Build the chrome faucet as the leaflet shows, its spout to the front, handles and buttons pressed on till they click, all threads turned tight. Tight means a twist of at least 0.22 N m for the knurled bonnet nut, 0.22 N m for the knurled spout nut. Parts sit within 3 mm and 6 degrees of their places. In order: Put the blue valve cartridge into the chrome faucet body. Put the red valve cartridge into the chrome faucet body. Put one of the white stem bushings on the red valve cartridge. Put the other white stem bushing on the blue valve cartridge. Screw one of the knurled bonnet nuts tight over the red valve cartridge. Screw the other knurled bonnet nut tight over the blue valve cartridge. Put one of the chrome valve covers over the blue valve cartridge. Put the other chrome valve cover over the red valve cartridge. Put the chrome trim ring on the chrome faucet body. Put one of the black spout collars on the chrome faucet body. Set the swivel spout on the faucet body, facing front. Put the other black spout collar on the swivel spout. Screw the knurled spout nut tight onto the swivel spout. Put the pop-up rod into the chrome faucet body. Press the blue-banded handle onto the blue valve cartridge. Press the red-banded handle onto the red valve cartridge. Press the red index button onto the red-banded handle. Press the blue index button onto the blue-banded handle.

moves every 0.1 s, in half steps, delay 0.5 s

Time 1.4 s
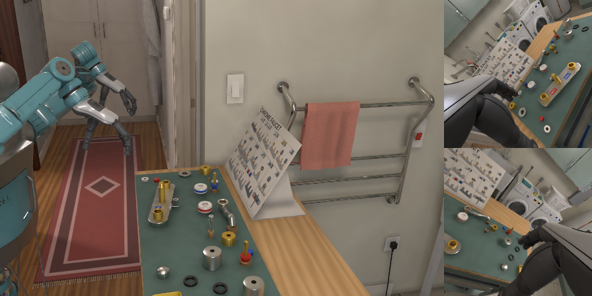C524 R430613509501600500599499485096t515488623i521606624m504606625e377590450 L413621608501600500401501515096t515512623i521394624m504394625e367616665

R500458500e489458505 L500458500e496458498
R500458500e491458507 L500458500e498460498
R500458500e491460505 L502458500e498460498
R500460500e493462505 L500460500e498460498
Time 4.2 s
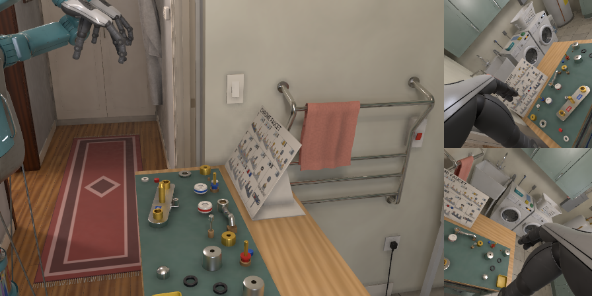C524 R430555509500600500599500485096t515488623i521606624m504606625e368533456 L413562608500600500401500515096t515512623i521394624m504394625e366561662

hold
hold
Ri501500500m501500500
Ri502500500
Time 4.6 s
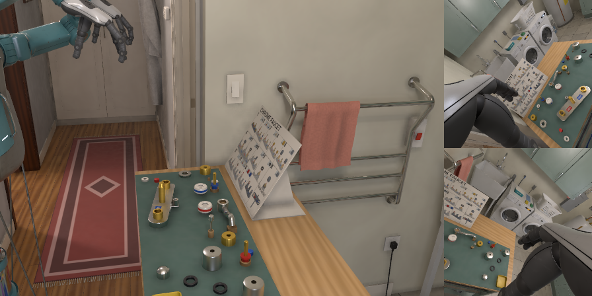C524 R430555509500600500599500485096t515488623i521606624m504606625e368534456 L414562608500600500401500515096t515512623i521394624m504394625e366562661

Ri502500500m502500500
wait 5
R500500502502500500500
R497504506506498503500
R495510514512498505500
R492518523517496510500
R489522533523494512500e505514492
R484524541531494517500e505516488
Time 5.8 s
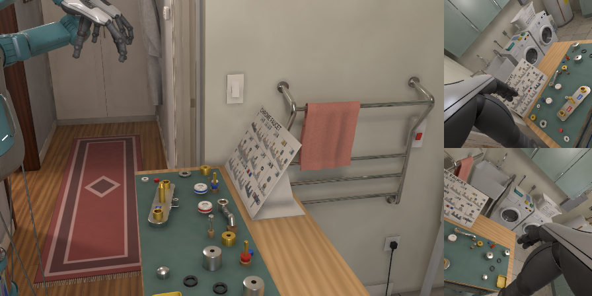C524 R430555509500600500599500485096t515488623i523606624m506606625e368534456 L414562608500600500401500515096t515512623i521394624m504394625e366562661

R478524546538494522500e507526485
R471522554544494524500e509532485
R467518557550494529500e510538483
R460508561557496535500e508536481
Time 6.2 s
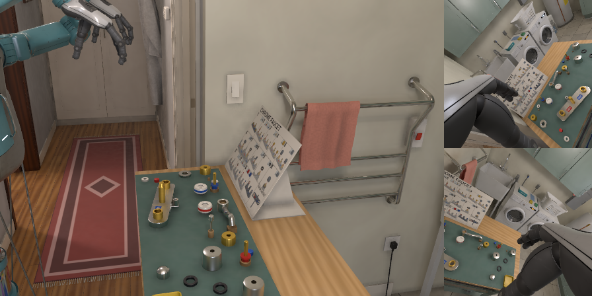C524 R429558513495599509599506488096t515488623i523606624m506606625e369536455 L414562608500600500401500515096t515512623i521394624m504394625e366562661

R456496560563498540500e508542479
R455482558566500546500e508550479
R455468552570504553500e506554476
R460450541573506559500e502556474
